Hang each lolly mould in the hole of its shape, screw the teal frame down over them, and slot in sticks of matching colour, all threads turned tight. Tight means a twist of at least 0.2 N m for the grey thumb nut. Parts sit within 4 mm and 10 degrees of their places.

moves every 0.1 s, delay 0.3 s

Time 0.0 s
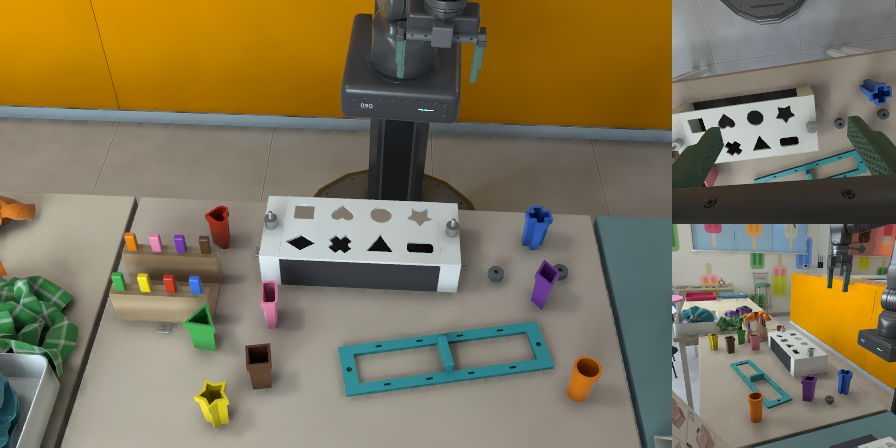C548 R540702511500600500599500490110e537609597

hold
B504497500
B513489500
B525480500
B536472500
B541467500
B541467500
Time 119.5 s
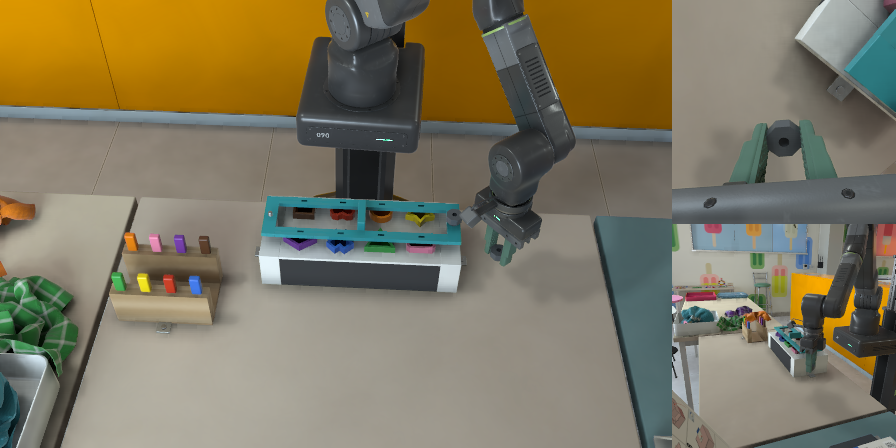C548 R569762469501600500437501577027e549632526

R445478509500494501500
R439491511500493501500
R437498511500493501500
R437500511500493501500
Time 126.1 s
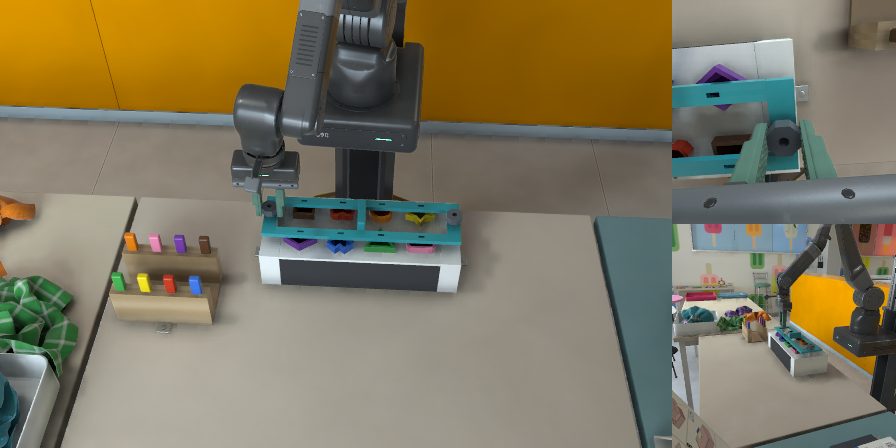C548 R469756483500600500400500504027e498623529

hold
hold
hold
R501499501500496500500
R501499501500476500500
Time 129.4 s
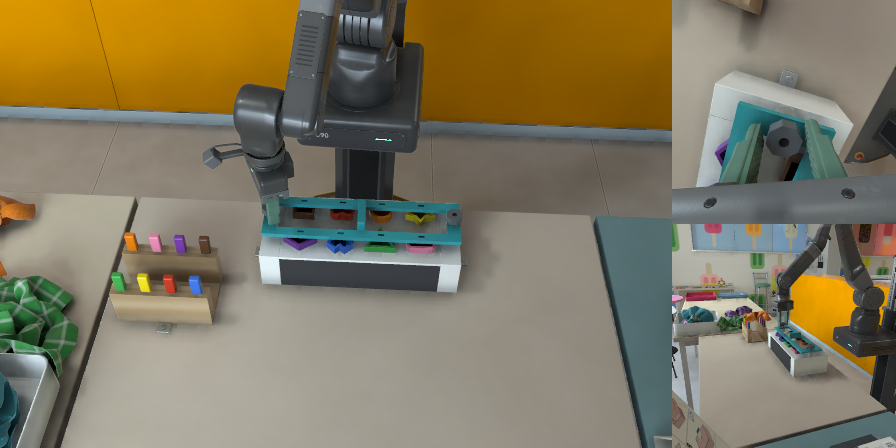C548 R469756483500600501440500580037e498623529

hold
hold
hold
hold
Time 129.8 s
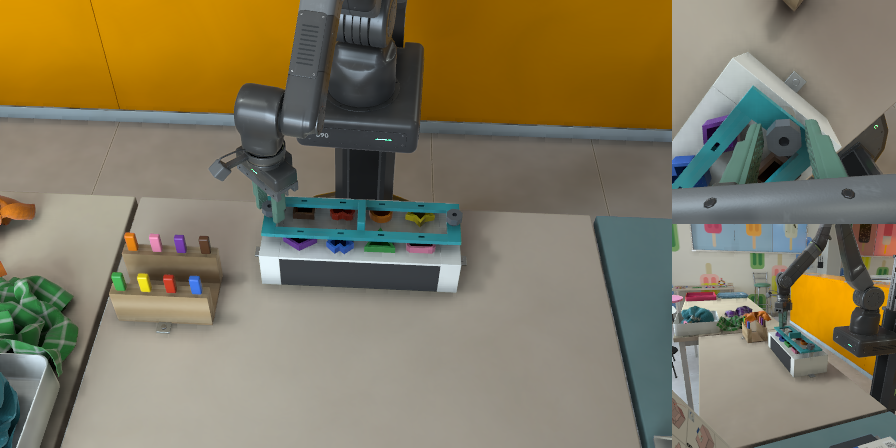C548 R469756483500600500432500573037e498623529

R501499501500504500500
R501499501500524500493
R501500501500545500504
R501500501500554500500
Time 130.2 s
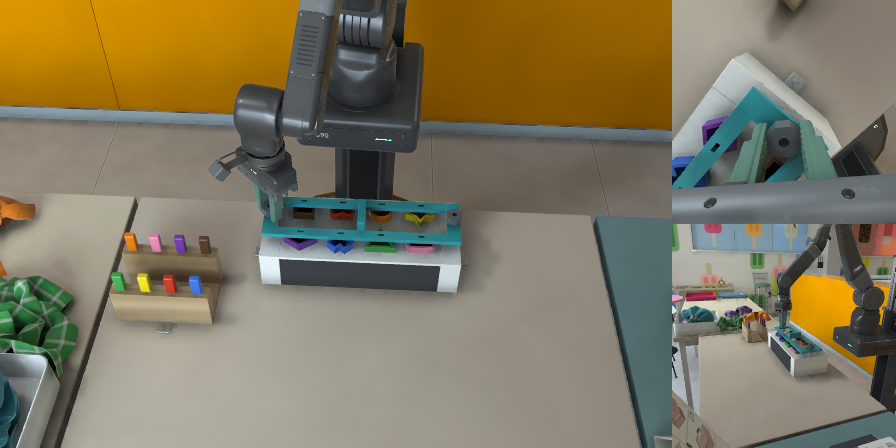C548 R469756483500600500434500575027e498623529

R501500501500555500500
R501500501500555500500
R501499501500556500500
R501499501500556500500
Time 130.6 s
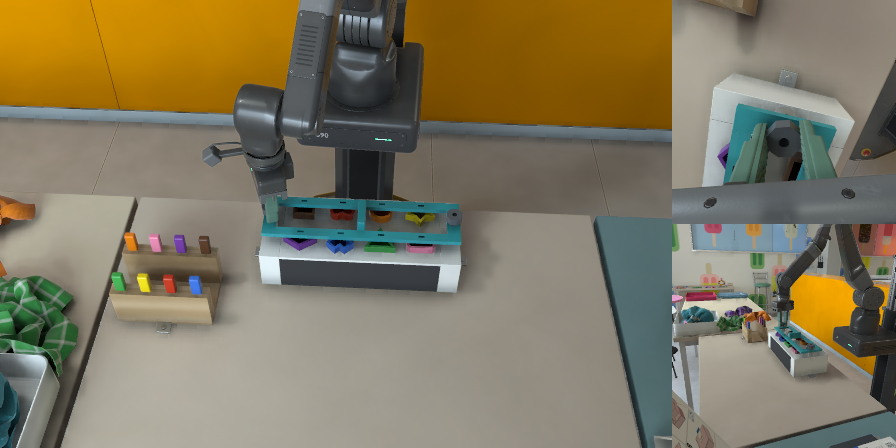C548 R469756483500600500502500600027e498623529

R501499501500556500500
R501499501500556500500
R501500501500556500500
R501500501500555500500
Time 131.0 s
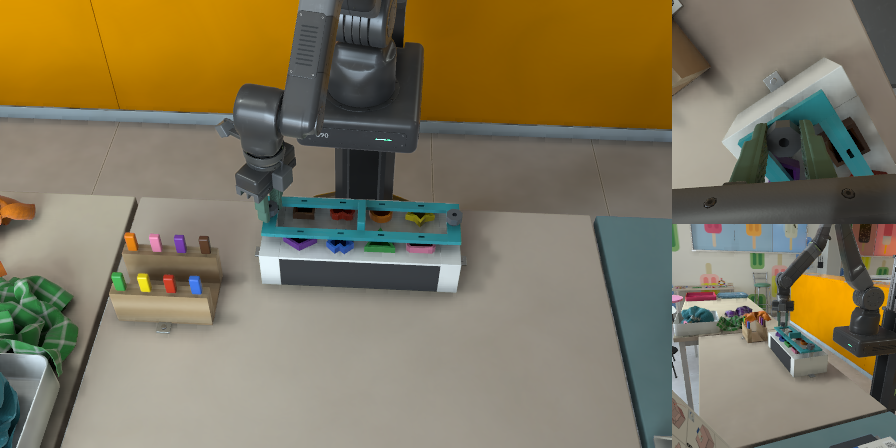C548 R469756483500600500569500572027e498623530

R501500501500555500500
R501500501500556500500
R501500501500556500500
R501500501500556500500
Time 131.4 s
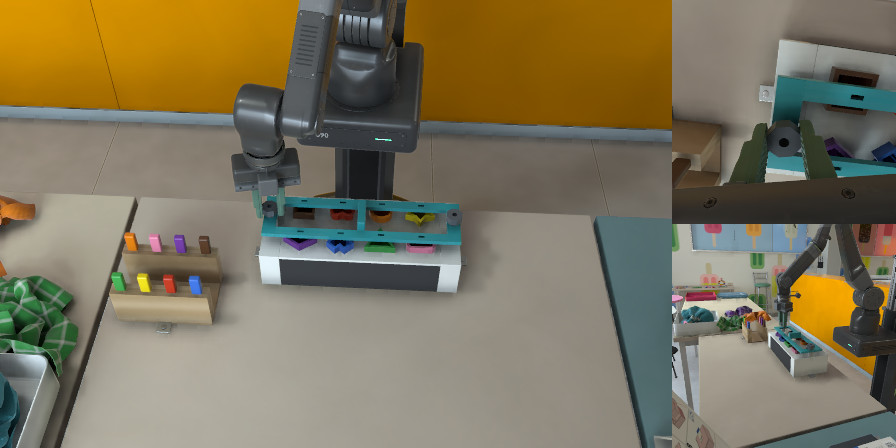C548 R469756483500600500600500497027e498623529

R501500501500556500500
R501500501500556500500
R501499501500556500500
R501499501500556500500
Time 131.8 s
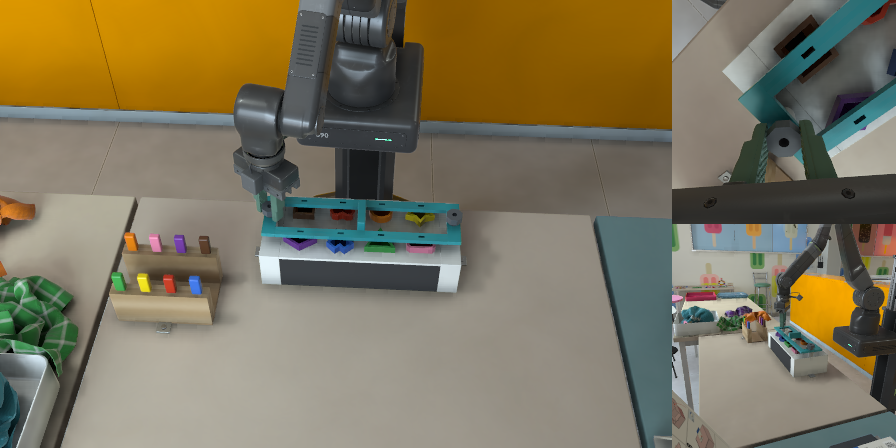C548 R469756483500600500563500423027e498623529

R501499501500555500500
R501499501500555500500
R501500501500556500500
R501500501500556500500
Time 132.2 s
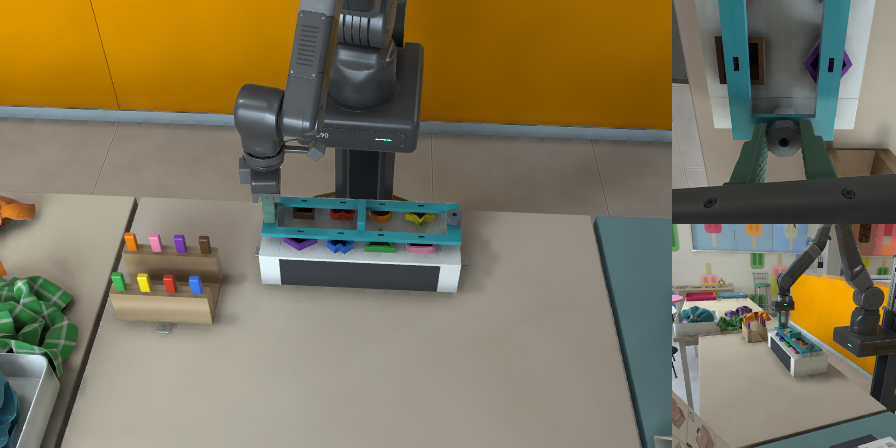C548 R469756483500600500474500403027e498623529

R501500501500556500500
R501500501500556500500
R501500501500552500500
R501500501500532500500
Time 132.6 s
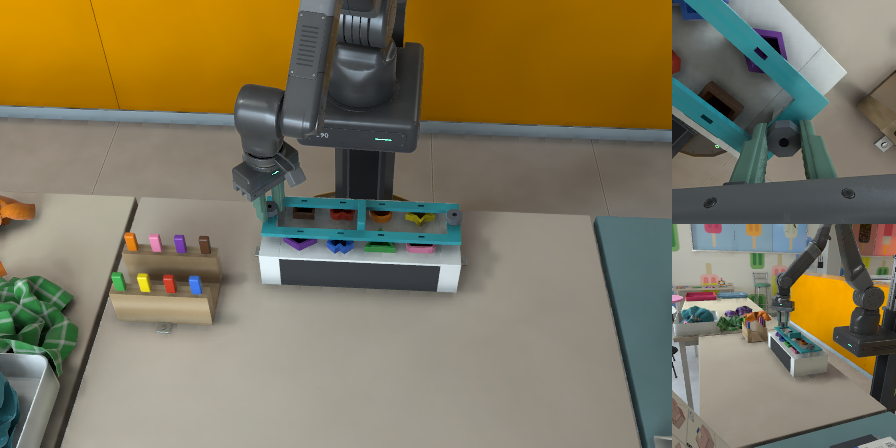C548 R469756483500600500410500456027e498623529

R501499501500511500500
hold
hold
R501499501500500500510
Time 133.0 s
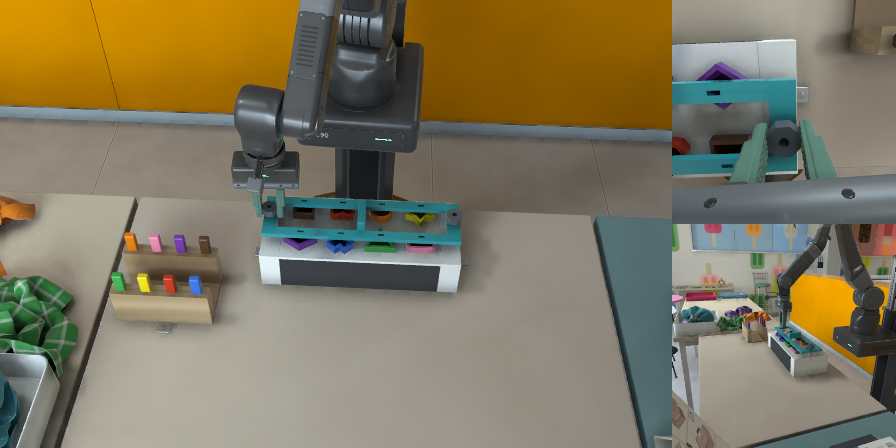C548 R469756483500600500400500504027e498623529

hold
hold
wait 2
R500500501
R500500501500496500500
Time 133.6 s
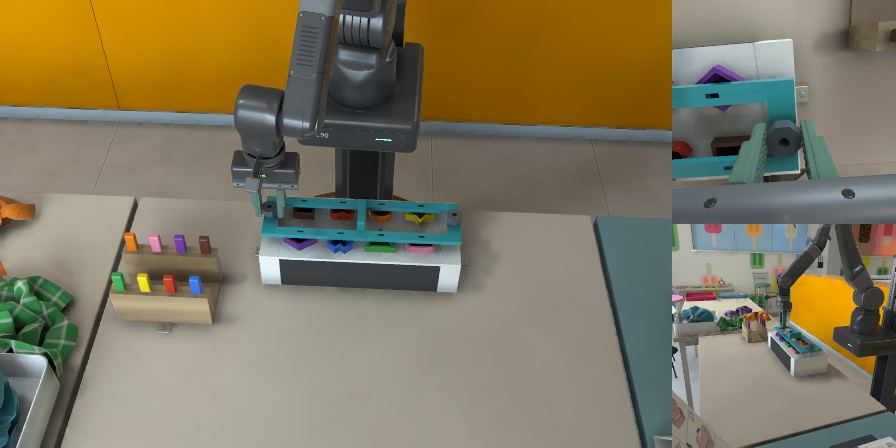C548 R469756483500600500400500504037e498623529

R500499501500477500500
R500499501500456500500
R500499501500446500500
R501500501500444500500
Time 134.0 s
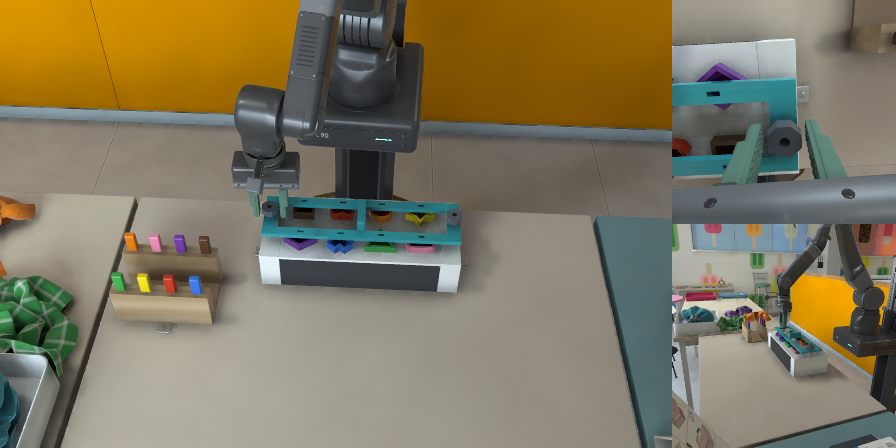C548 R469756483500600500401500489037e498623529

R501500501500444499500
R500499501500444499500
R500499501500445500500
R500499501500445500500
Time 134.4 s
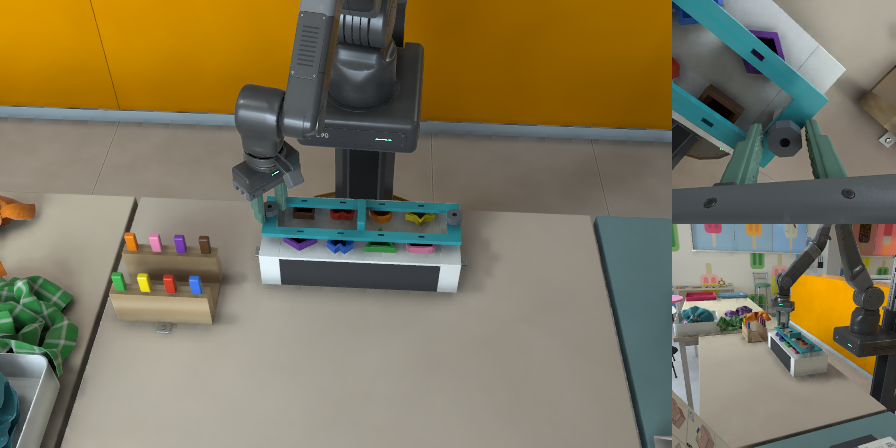C548 R469756483500600500450500413037e498623529

R501500501500444500500
R500500501500444500500
R500499501500444500500
R500499500500444500500
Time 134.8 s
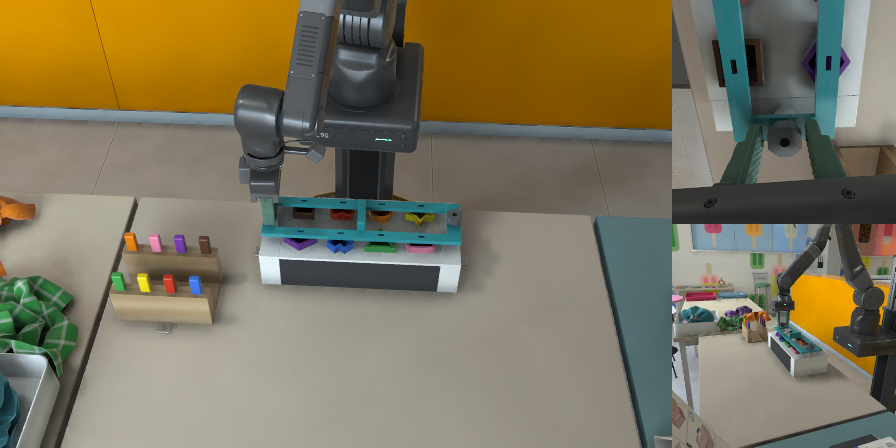C548 R469757483500600500532500405037e498623529

R501499501500444500500
R501500501500445500500
R500500501500445499500
R500499501500444499500
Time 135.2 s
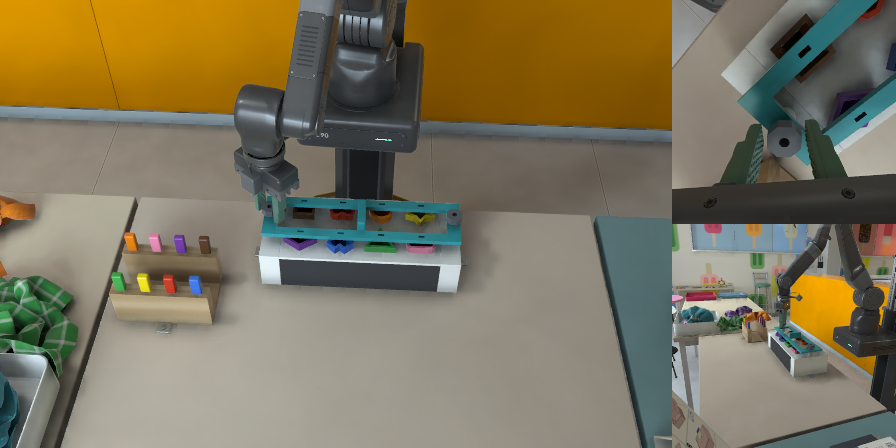C548 R469756483500600500592500461037e498623529

R500499501500444500500
R501499501500444500500
R501500501500444500500
R500500501499445500500
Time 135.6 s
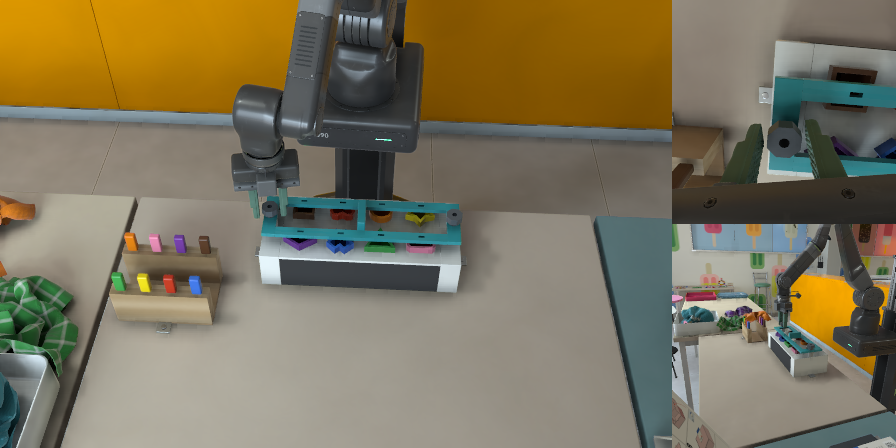C548 R469756483500600500594500533037e498623529

R500499501499445500500
R500499501500444500500
R501499501500444500500
R501499500500444500500
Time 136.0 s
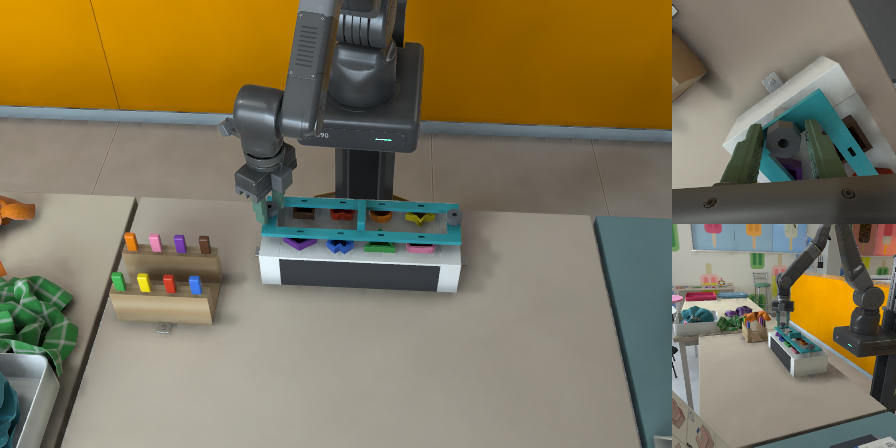C548 R469756483500600500528500596037e498623529

R500499501500444500500
R500500501500448500500
R500500501499468500500
R501499501499489500485
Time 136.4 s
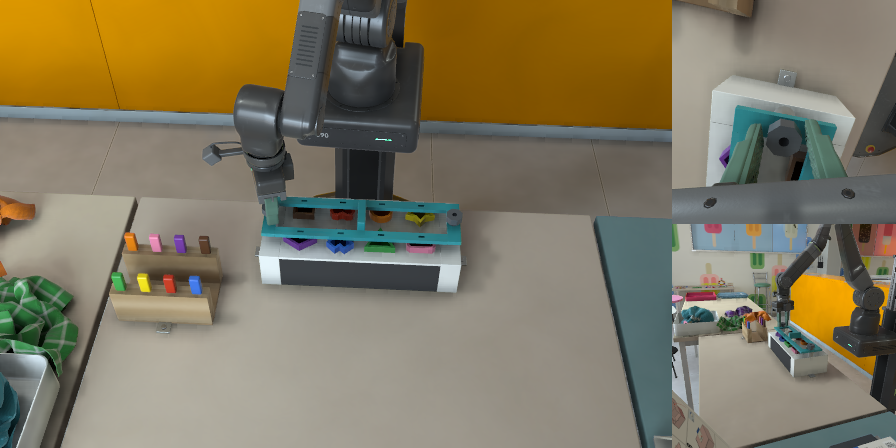C548 R469756483500600501447500585037e498623529

R501499501
hold
hold
R500500501500504500500
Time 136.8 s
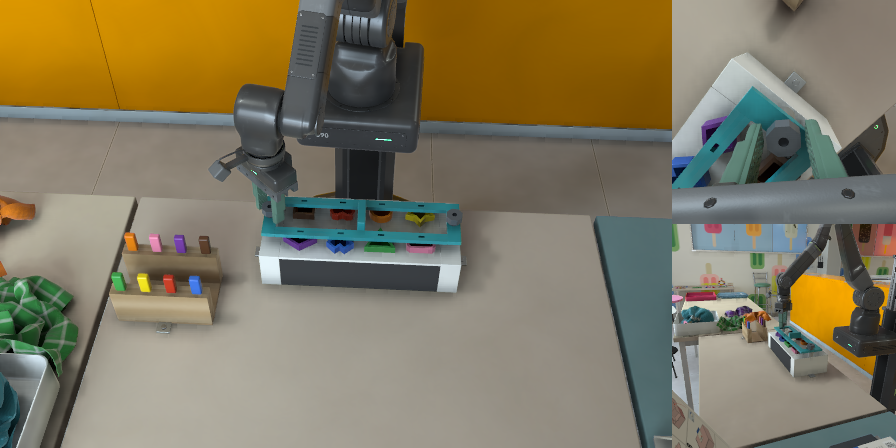C548 R469756483500600500432500573027e498623529

R500500501500524500493
R500500501500545500504
R500500501500554500500
R500500501500555500500
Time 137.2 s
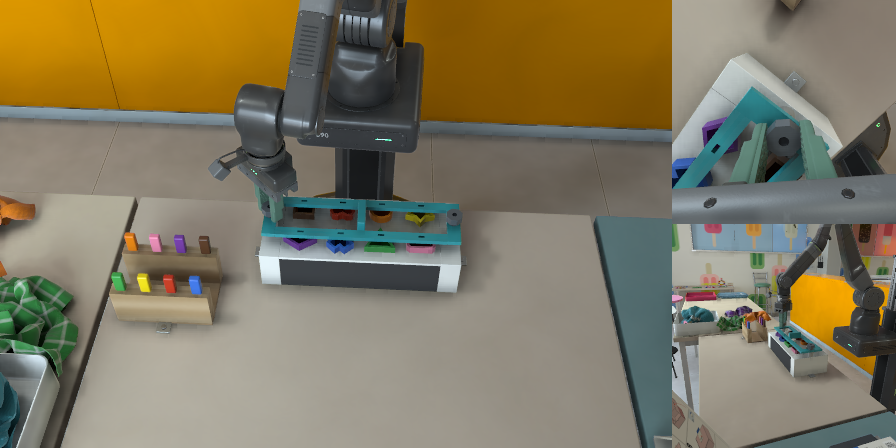C548 R469756483500600500452500588027e498623529

R500500501500555500500
R500500501500556500500
R500500501500556500500
R500500502500556500500
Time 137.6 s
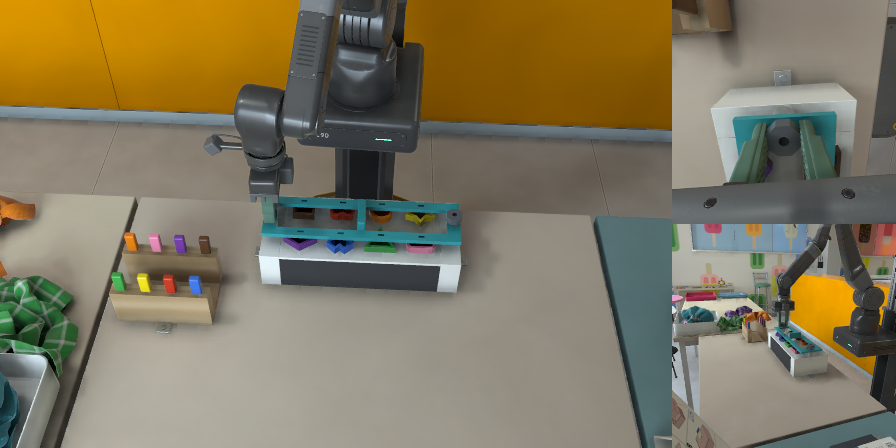C548 R469756483500600500523500597027e498623529

R500500502500556500500
R500500502500556500500
R500500502500555500500
R501500502500555500500
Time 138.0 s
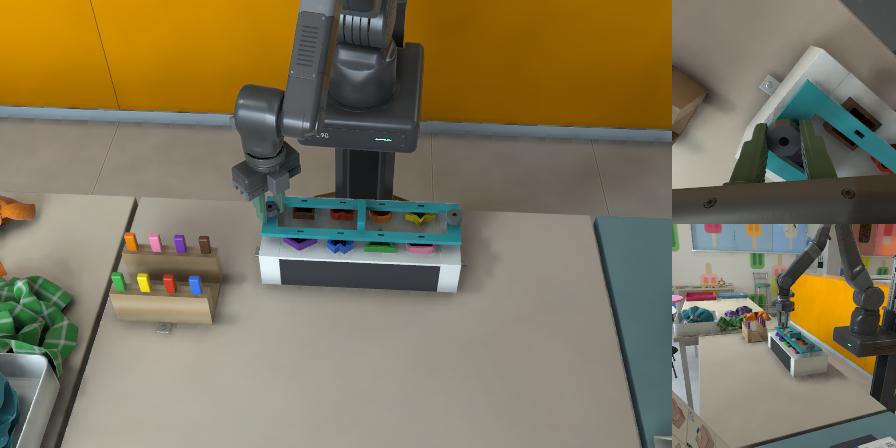C548 R469756483500600500588500547027e498623529

R501500502500556500500
R501500502500556500500
R501500502500556500500
R501500502500556500500
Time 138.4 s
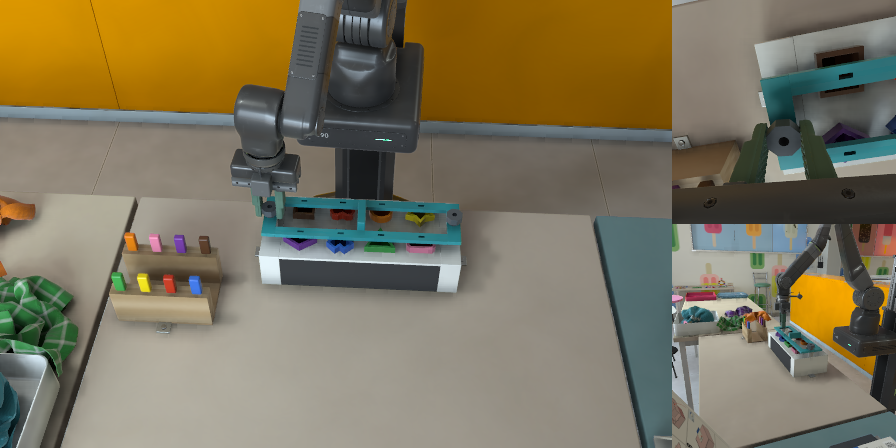C548 R469756483500600500594500465027e498623529

R501500502500556500500
R501500502500556500500
R501500501500556500500
R501500501500556500500
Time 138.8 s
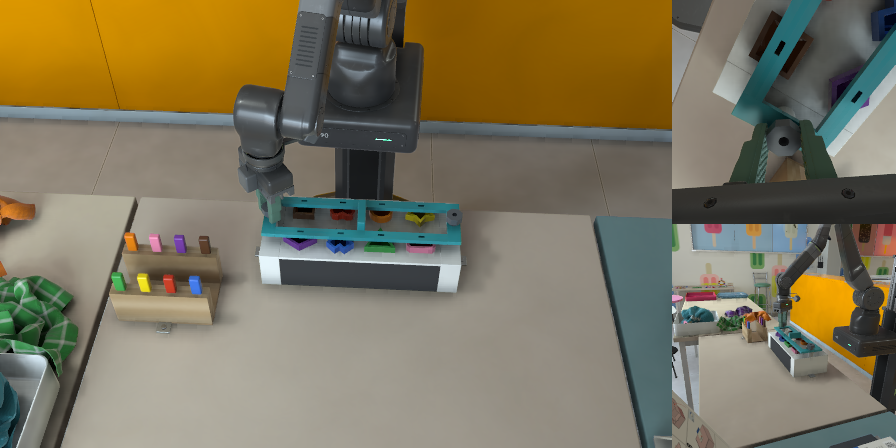C548 R469757483500600500526500403027e498623529

R501500501500555500500
R501500501500555500500
R501500501500556500500
R501500501500556500500
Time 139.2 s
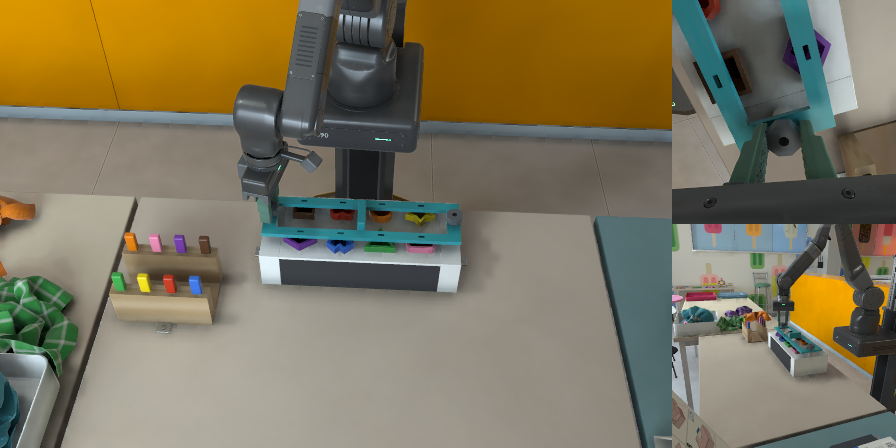C548 R469757483500600500445500416027e498623529

R501500501500556500500
R501500500500552500500
R501500500500532500500
R501500500500511500500
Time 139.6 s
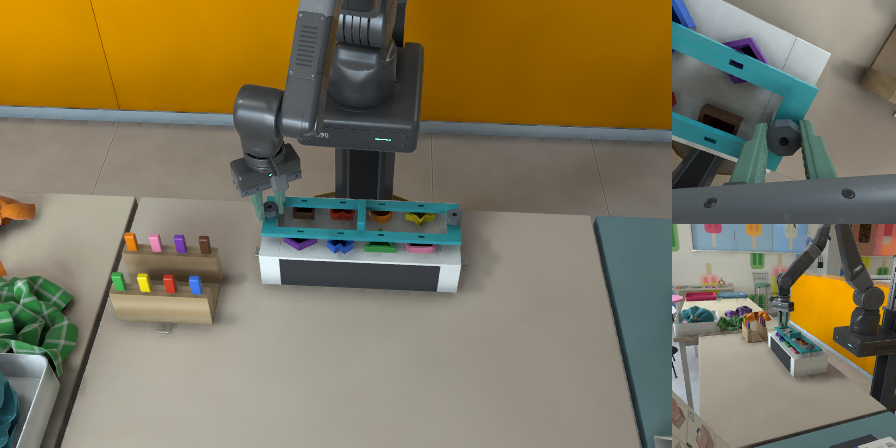C548 R469757483500600500403500475027e498623529

hold
R501500500500500500500
hold
R501500500500500500510
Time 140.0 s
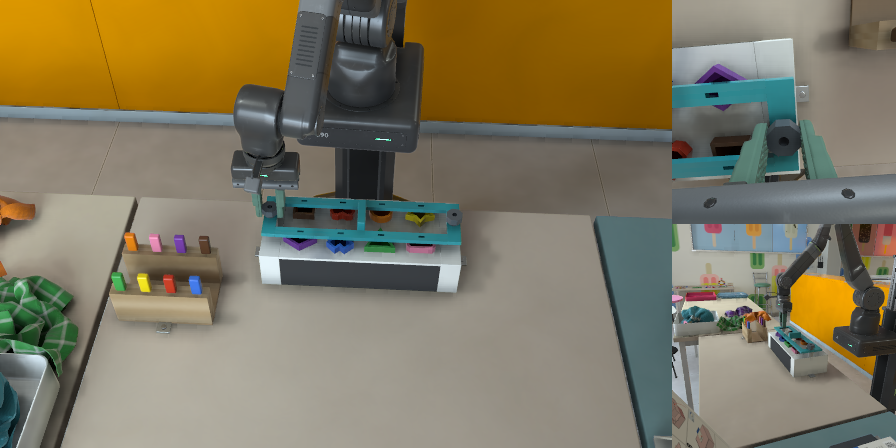C548 R469757483500600500400500505027e498623529

R501500500500499500509
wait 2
R500499501500497500500
R500499501500486500500
R500499501500471500500
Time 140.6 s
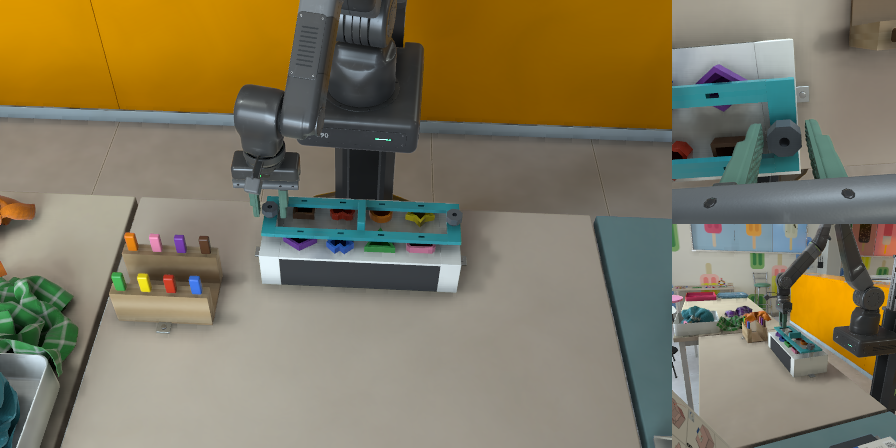C548 R469757483500600500400500504037e498623529

R500500501500457500500
R500500501500447500500
R501499501500443500500
R501499501500443500500
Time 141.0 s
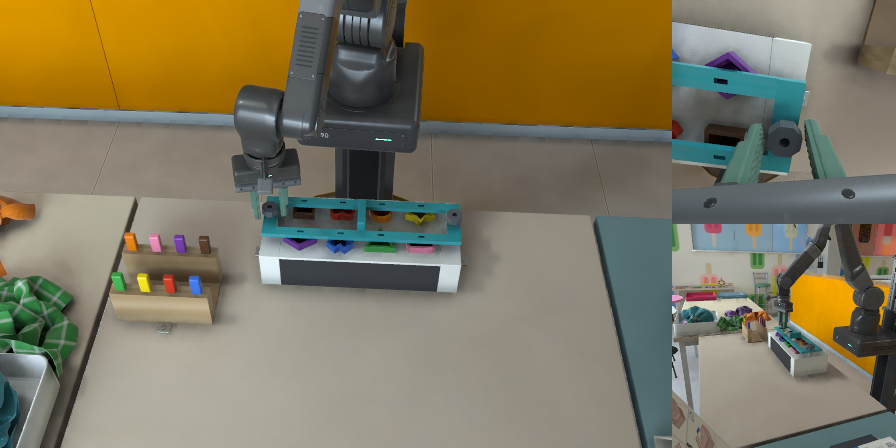C548 R469757483500600500411500455036e498623529

R500499501500443500500
R500500501500442500500
R500500501500442500500
R501499501500443500500
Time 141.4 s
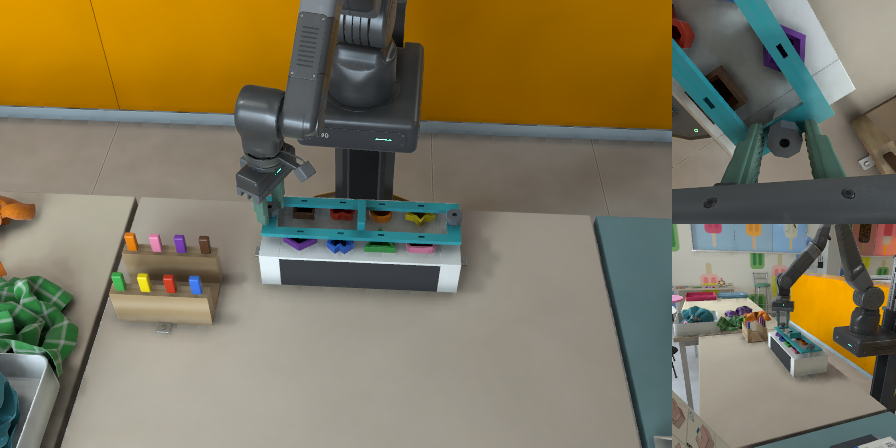C548 R469757483500600500477500403036e498623529

R501499501500443499500
R500499501500442499500
R500500501500442500500
R500500501500444500500
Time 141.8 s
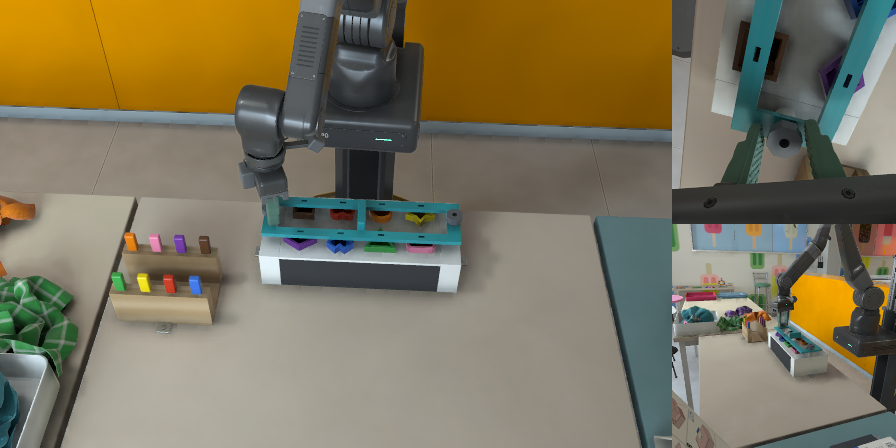C548 R469757483500600500560500420036e498623529

R501499501500453500500
R500499501500464500500
R501499501500479500500
R500500501500493500486
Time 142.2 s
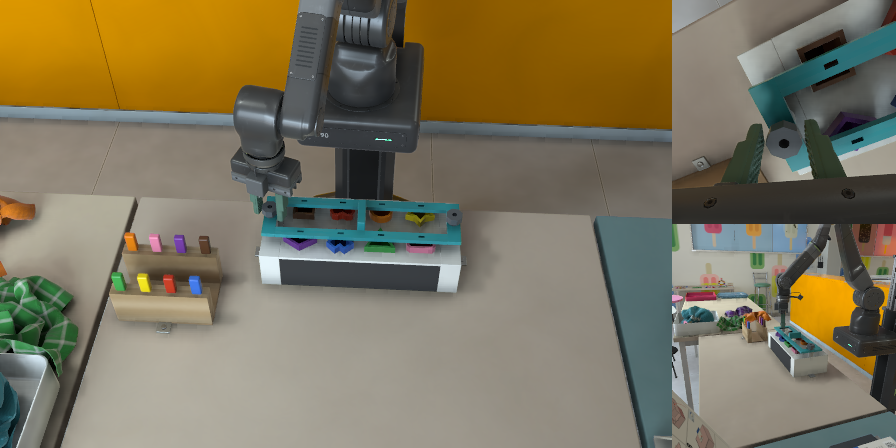C548 R469757483500600500597500478036e498623529

hold
hold
R501499501
hold
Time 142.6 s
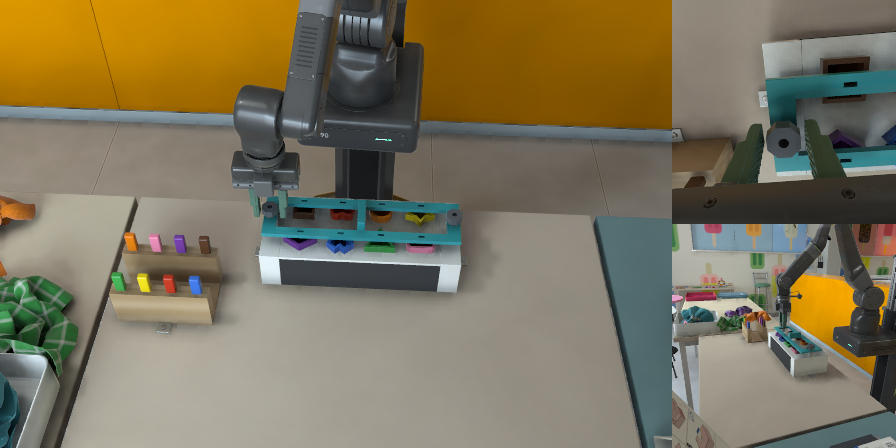C548 R469757483500600500600500496028e498623529

hold
R501499501500502500493
R501499501500514500504
R501499501500529500500
R500499501500543500500
R500499501500552501500
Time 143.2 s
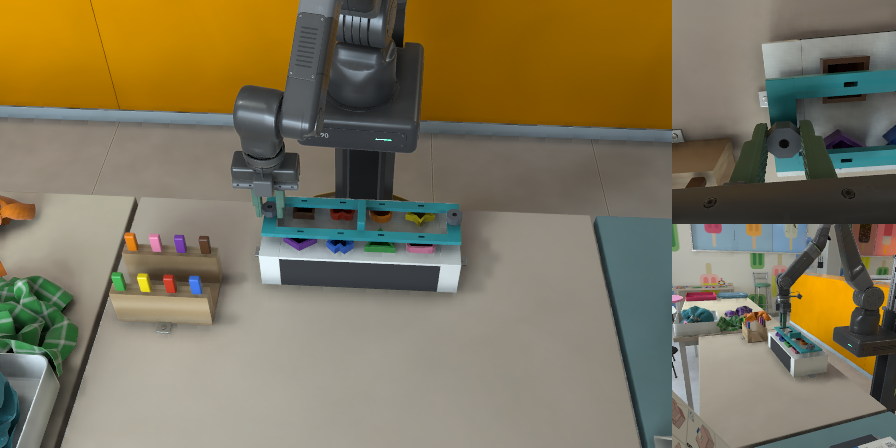C548 R469757483500600500600500492027e498623529

R500499501500556501500
R500499501500557501500
R500499501500557501500
R500499501500557501500
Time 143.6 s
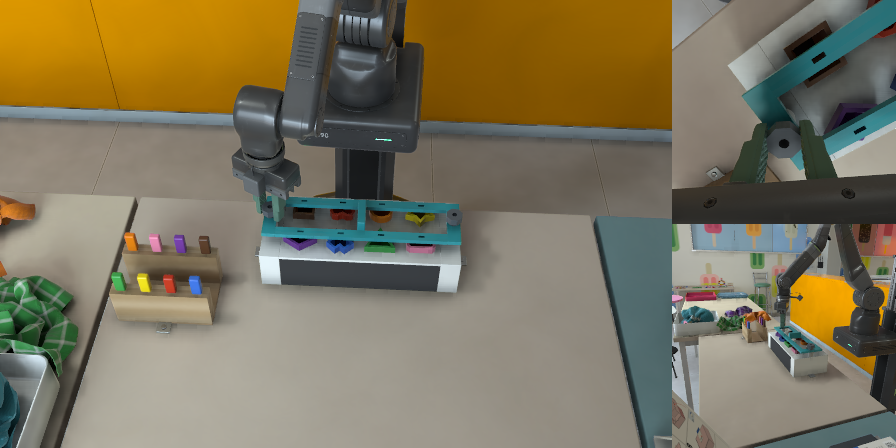C548 R469757483500600500573500431027e498623529

R500499501500557501500
R500499501501555500500
R500499501501547500500
R500499501501537500500
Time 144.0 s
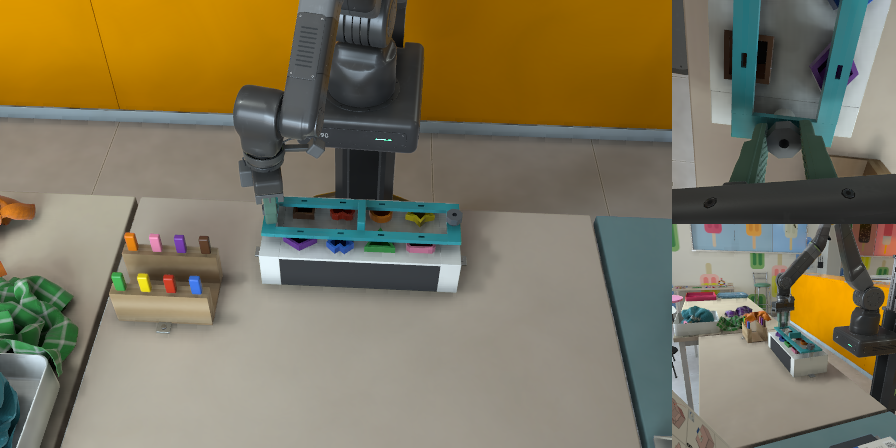C548 R469757483500600500484500401027e498623529

R500499502501522500500
hold
hold
hold
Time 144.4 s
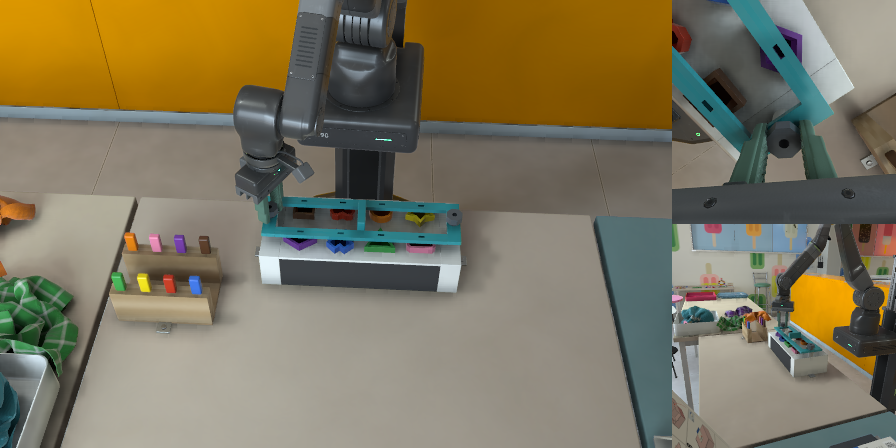C548 R469757483500600500437500422027e498623529

R500499502500518500500
R500499502500532500500
R500499502500524500500
hold
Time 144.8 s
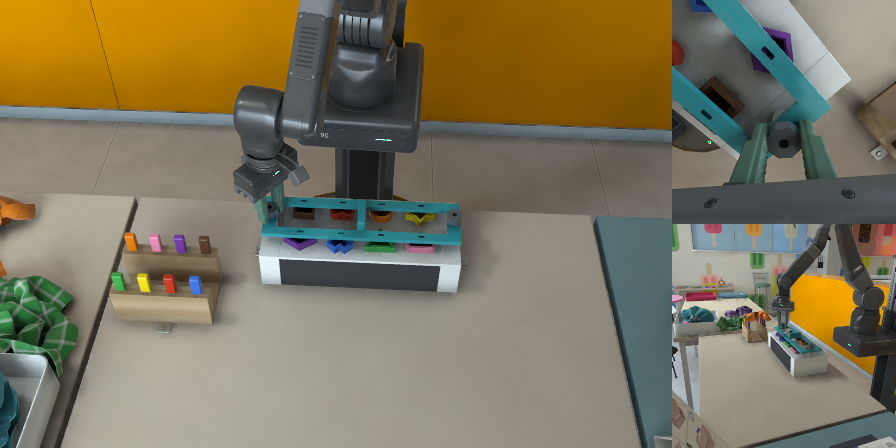C548 R469757483500600500433500426027e498623529

hold
R500499502500504500511
hold
hold
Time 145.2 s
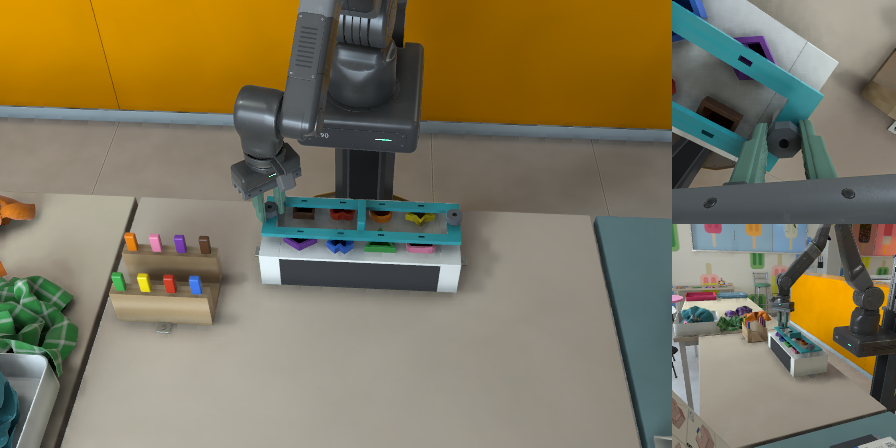C548 R469757483500600500416500445027e498623529

hold
R501498500
R501492500
R500484500
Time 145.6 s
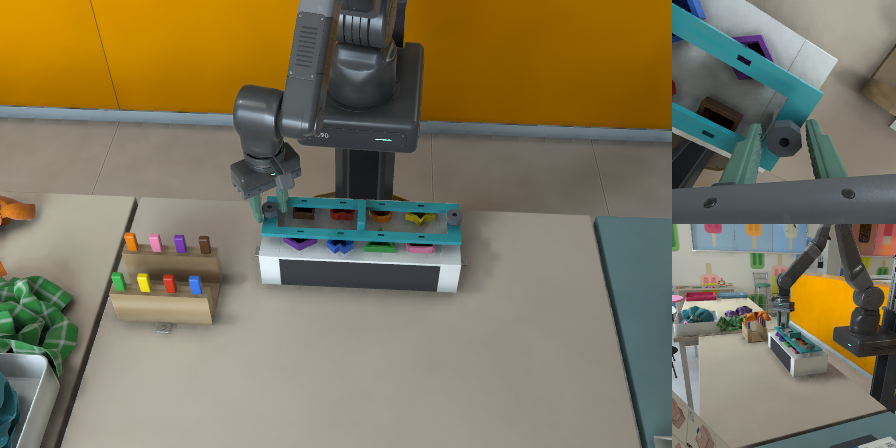C548 R469757483500600500415500447038e498623529

R498474499500498500500
R493470496500496500490
R483480488500490500500
R472493480501484500500
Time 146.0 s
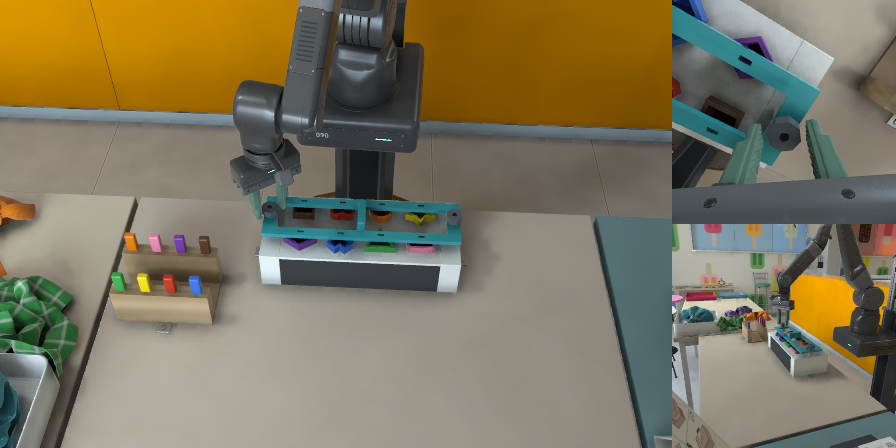C548 R469752483500600500415500447038e499620534

R462500471501479500500
R455501466500475500500
R453500465499474500500
R453500466499473501500
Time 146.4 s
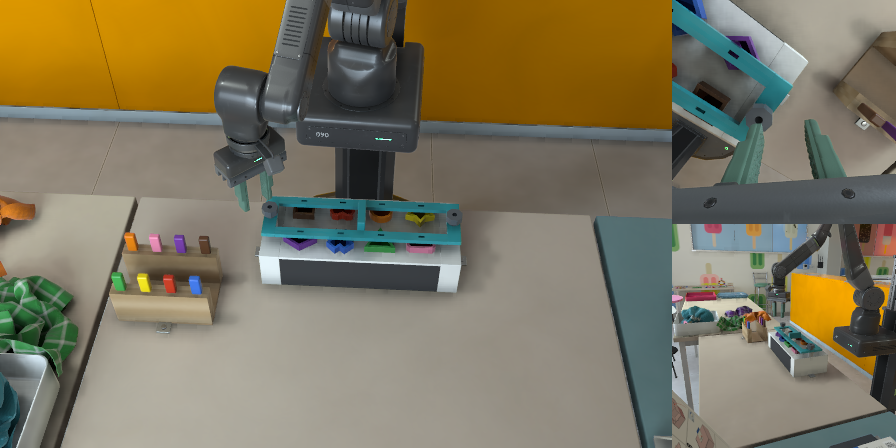C548 R457745474500600501429501429028e494623530

R453500466499473501500
R453501466500474500500
R457504468500476500500
R463507473499479501500
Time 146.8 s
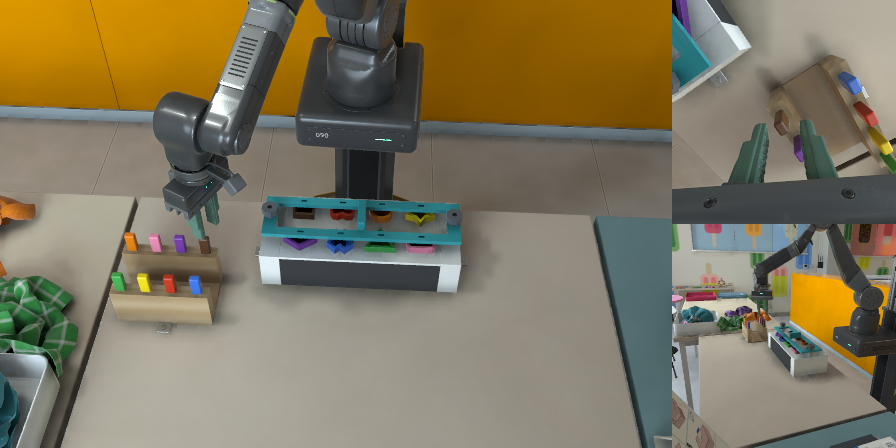C548 R437745458500600500463500407028e482634518

R477510482499486501500
R489511492499493500500
R497507498
R500501500500499501500
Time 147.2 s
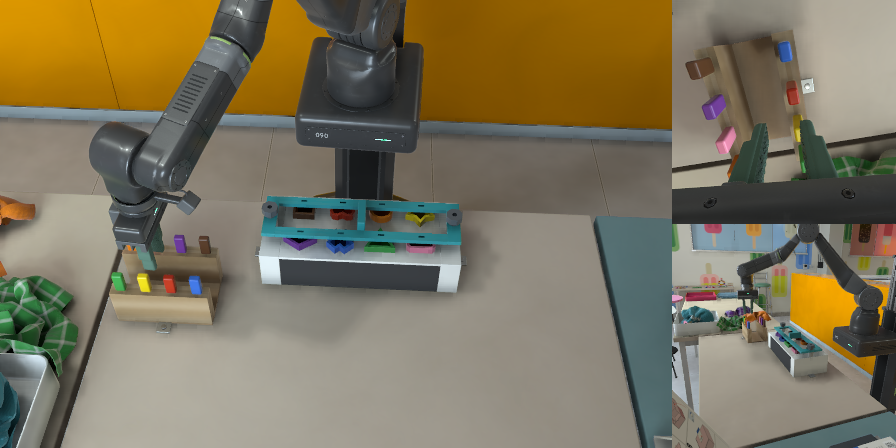C548 R421748446500600500491500400028e473646509

R502499501500500501500
hold
R501499501
hold
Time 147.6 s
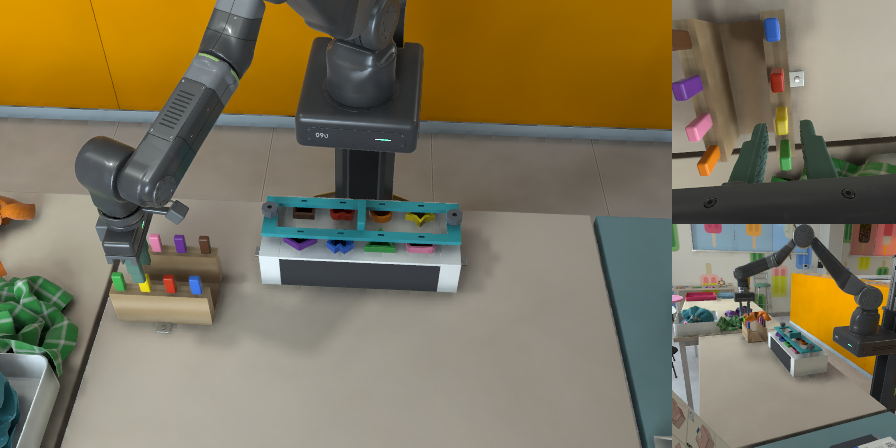C548 R420751445500600500495500400028e472648508

hold
R501505502
R501512502
R501518502
R501520502
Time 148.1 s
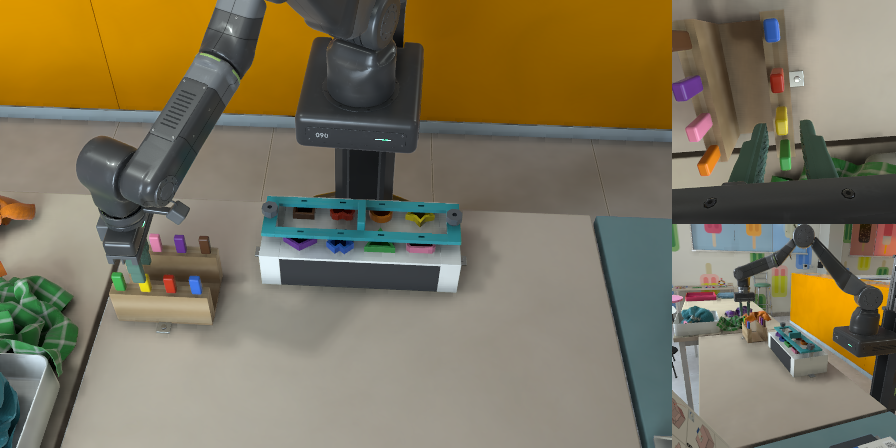C548 R420751445500600500495500400028e472648508

R501517501
R501513501
R501507501
hold
